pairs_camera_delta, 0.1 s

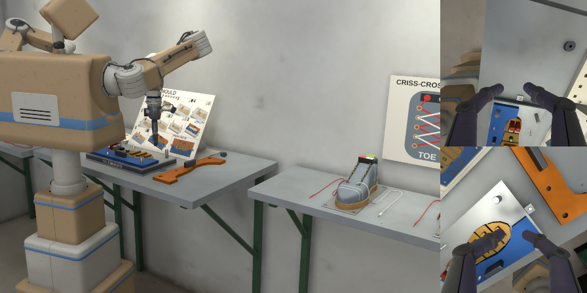R -258 -22 1806, -1 96 28, 19 28 -94, 26, tips 0 -22 146, 0 21 147. L -647 -130 2007, -1 96 28, 39 -26 89, 30, tips 0 23 146, 0 -23 147. Base. Camera 593, 0 -96 -28

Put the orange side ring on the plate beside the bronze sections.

R: position x=+30 y=+9 z=-4 rotation rx=+0.0 ry=-9.0 rz=-3.1 grip=+1 thumb thumb_x=+0 thumb_y=+0 thumb_z=+0 index index_x=+0 index_y=+0 index_z=+0 | L: position x=+0 y=+0 z=+0 rotation rx=+0.0 ry=+0.0 rz=+0.1 grip=+1 thumb thumb_x=+0 thumb_y=+1 thumb_z=+0 index index_x=+0 index_y=+0 index_z=+0 | base forward=+0 left=+0 turn_left=+0.0
